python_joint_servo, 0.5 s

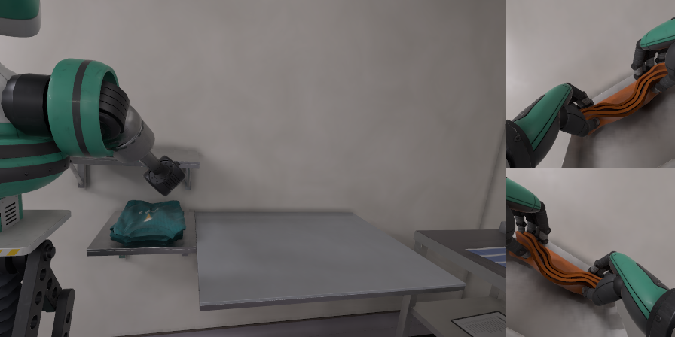R joints 44 27 -41 99 5 -50 48, 645 -74 1197, 62 20 -76, 76 7 64, 15, tips 15 32 124, 21 62 125, 4 62 125, -13 61 121, -28 63 109. L joints 45 26 -42 100 3 -50 50, 643 65 1201, 63 -20 -75, -75 6 -65, 15, tips 16 -32 125, 21 -62 126, 4 -62 126, -12 -61 122, -28 -63 109. Torso joints 412. Base. Camera -622 -394 1354, 95 -24 -19, -22 -97 9
right.servo_j([0.770, 0.466, -0.707, 1.735, 0.080, -0.867, 0.836])
right.gripper.move(0.015)
right.move_thumb(0.015, 0.032, 0.124)
right.move_index(0.021, 0.062, 0.125)
right.move_middle(0.004, 0.062, 0.125)
right.move_ring(-0.013, 0.061, 0.121)
right.move_little(-0.028, 0.063, 0.109)
left.servo_j([0.780, 0.460, -0.728, 1.741, 0.057, -0.868, 0.868])
left.gripper.move(0.015)
left.move_thumb(0.016, -0.032, 0.125)
left.move_index(0.021, -0.062, 0.126)
left.move_middle(0.004, -0.062, 0.126)
left.move_ring(-0.012, -0.061, 0.122)
left.move_little(-0.028, -0.063, 0.109)
torso.move(0.412)
base.move(0.000, 0.000, 0.000)

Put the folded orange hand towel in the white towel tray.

right.servo_j([0.840, 0.481, -0.728, 1.736, 0.259, -1.013, 0.797])
right.gripper.move(0.031)
right.move_thumb(0.015, 0.025, 0.124)
right.move_index(0.021, 0.069, 0.125)
right.move_middle(0.004, 0.069, 0.125)
right.move_ring(-0.013, 0.070, 0.122)
right.move_little(-0.028, 0.072, 0.109)
left.servo_j([0.843, 0.468, -0.737, 1.741, 0.238, -1.017, 0.816])
left.gripper.move(0.033)
left.move_thumb(0.014, -0.023, 0.124)
left.move_index(0.021, -0.071, 0.125)
left.move_middle(0.004, -0.071, 0.125)
left.move_ring(-0.012, -0.072, 0.122)
left.move_little(-0.028, -0.073, 0.109)
torso.move(0.411)
